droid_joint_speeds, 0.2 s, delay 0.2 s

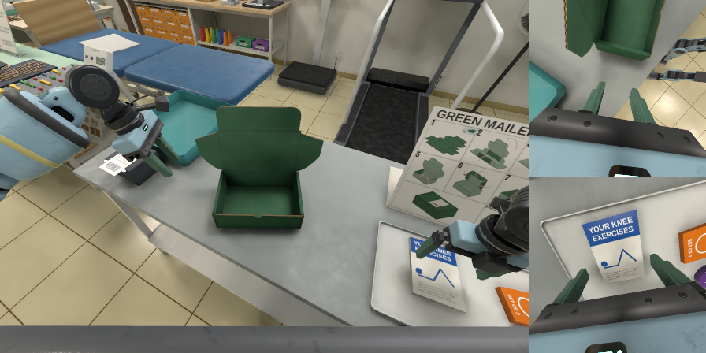R joints 56 87 -52 127 77 -77 63, 337 -414 74, 0 0 -100, -38 -93 0, 109. L joints 87 45 -53 92 88 -95 -49, 538 235 181, 0 -34 -94, -100 1 -1, 44. Torso joints 445. Base. Head 0 49. Camera 170 0 555, 66 0 -75, 0 -100 0

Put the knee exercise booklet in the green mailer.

[-0.06, -0.06, -0.04, -0.07, -0.09, 0.07, -0.01, 0.01, 0.00, 0.00, 0.00, 0.00, 0.00, 0.00, 0.00, 0.60, 0.000, 0.000, 0.000, 0.00, 0.00, 0.00]
